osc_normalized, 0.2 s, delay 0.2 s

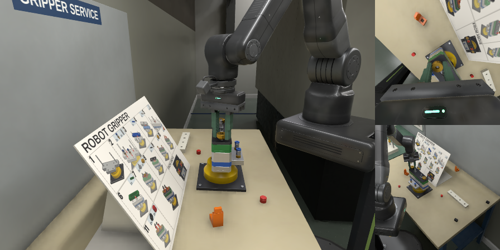R 150 412 965, 0 0 -100, 95 32 0, 27. Base. Camera -294 848 1201, 77 -55 -32, -59 -81 -3

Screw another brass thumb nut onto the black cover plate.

[0.000, 0.002, -0.001, 0.000, 0.000, 0.000, 0.24, 0.000, 0.000, 0.000]
